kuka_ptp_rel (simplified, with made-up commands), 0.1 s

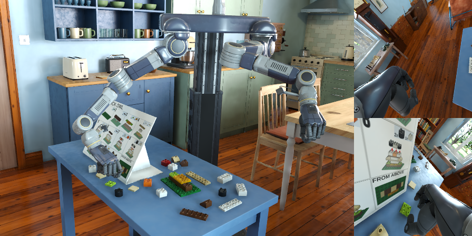R joints 86 56 -97 41 111 -68 -110, 357 -511 35, 0 0 -100, 59 81 0, 24, tips 16 20 106, 16 74 108, 6 44 74, -10 40 66, -21 39 59. L joints -42 85 106 93 -47 -61 -76, 562 199 241, 0 0 -100, -99 17 0, 0, tips 17 -38 106, 18 -57 108, 6 -43 74, -10 -41 66, -21 -39 59. Torso joints 666. Base. Camera 1572 -451 641, -95 16 -28, 16 99 3

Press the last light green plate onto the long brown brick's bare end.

R: PTP_REL {A1 -0.45, A2 -0.43, A3 0.22, A4 -0.87, A5 -0.02, A6 0.13, A7 -0.57}
R: GRIP(23.8)
